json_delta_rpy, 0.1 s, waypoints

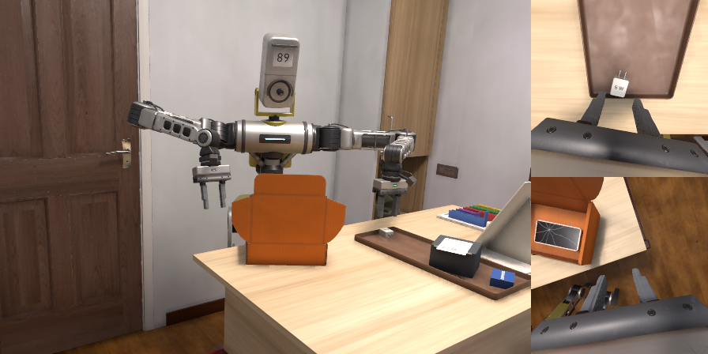R 408 -212 137, 29 12 -95, 38 -92 0, 45. L 310 383 87, 0 -1 -100, 29 -96 1, 47. Base. Camera 1751 -171 507, -98 8 -20, 8 100 4

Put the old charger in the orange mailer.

{"right": {"position": {"x": 0.7, "y": 0.2, "z": 0.3}, "rotation": {"roll": 0.0, "pitch": -0.1, "yaw": -0.1}}, "left": {"position": {"x": -2.5, "y": 2.6, "z": -3.8}, "rotation": {"roll": 0.1, "pitch": 0.0, "yaw": 0.1}}, "base": {"forward": -0.2, "left": 0.0, "turn_left": 0.0}}
